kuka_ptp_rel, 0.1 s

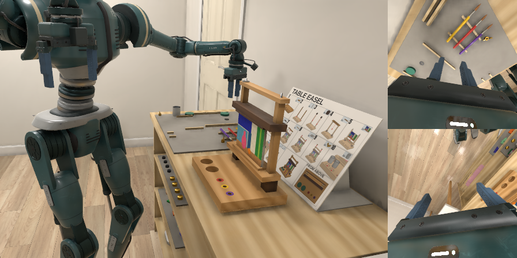R joints -11 125 25 134 122 -74 50, 302 -265 353, 0 0 -100, 0 100 0, 110. L joints 8 73 -3 93 -106 96 -10, 381 526 187, 0 0 -100, -24 -97 0, 38. Torso joints 481. Base. Camera 894 -730 483, -47 82 -33, 86 50 4

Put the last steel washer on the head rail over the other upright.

R: PTP_REL {A1 -0.15, A2 0.01, A3 -0.07, A4 0.11, A5 -0.18, A6 0.20, A7 0.10}
L: PTP_REL {A1 -5.95, A2 -0.35, A3 4.94, A4 -2.23, A5 -0.21, A6 -1.68, A7 -1.85}
SET_torso({t1 1.3})
